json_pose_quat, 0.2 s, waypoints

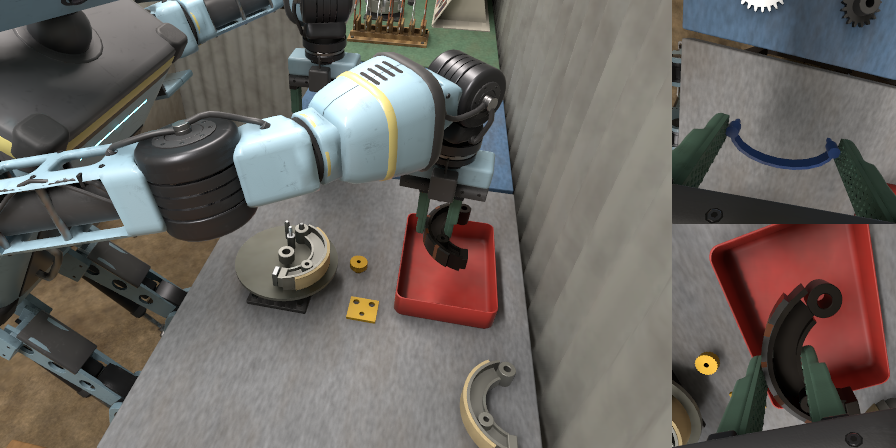R 644 9 103, -1 0 -100, 100 -9 -1, 27. L 436 215 131, 0 0 -100, 100 -1 0, 86. Base. Camera 607 -519 548, -15 74 -66, 98 21 1
{"right": {"position": [0.644, 0.009, 0.103], "rotation": [0.002, -0.738, -0.675, 0.003], "gripper": 0.027}, "left": {"position": [0.436, 0.215, 0.131], "rotation": [0.002, -0.709, -0.705, 0.000], "gripper": 0.086}, "base": [0.000, 0.000, 0.000]}

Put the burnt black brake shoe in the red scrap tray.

{"right": {"position": [0.656, 0.012, 0.085], "rotation": [-0.002, -0.738, -0.675, 0.001], "gripper": 0.019}, "left": {"gripper": 0.080}}
